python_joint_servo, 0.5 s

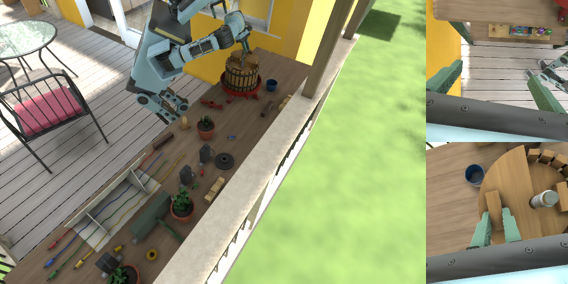R joints 140 4 -103 81 -93 94 114, 571 -21 293, 36 -30 -88, -64 -77 0, 20. L joints 124 89 -75 106 -71 88 -30, 442 457 319, 27 -32 -91, -77 -64 0, 110. Torso joints 379. Base. Camera 214 -1485 1168, 6 62 -78, 100 -9 0
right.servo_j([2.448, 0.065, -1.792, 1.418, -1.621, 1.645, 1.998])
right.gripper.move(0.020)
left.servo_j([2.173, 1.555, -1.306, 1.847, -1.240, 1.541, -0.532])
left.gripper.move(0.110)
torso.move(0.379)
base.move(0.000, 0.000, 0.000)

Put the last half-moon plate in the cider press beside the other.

right.servo_j([2.380, 0.059, -1.835, 1.442, -1.676, 1.596, 2.048])
right.gripper.move(0.000)
left.servo_j([2.172, 1.555, -1.306, 1.846, -1.240, 1.541, -0.532])
